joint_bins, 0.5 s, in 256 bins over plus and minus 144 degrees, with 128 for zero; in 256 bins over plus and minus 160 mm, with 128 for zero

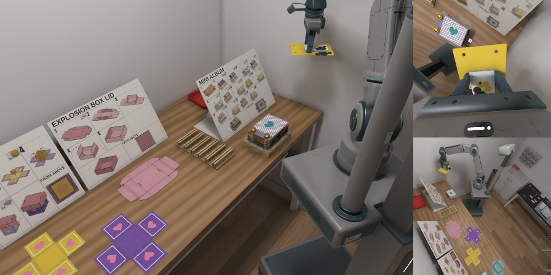R joints 31 22 25 93 -10 67 113, 554 -102 380, 0 0 -100, 90 -44 0, 55. Torso joints 597. Base. Camera -469 669 924, 74 -23 -63, -33 -94 -5

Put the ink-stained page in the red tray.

128 128 128 128 128 128 128 115 128 173 130 133
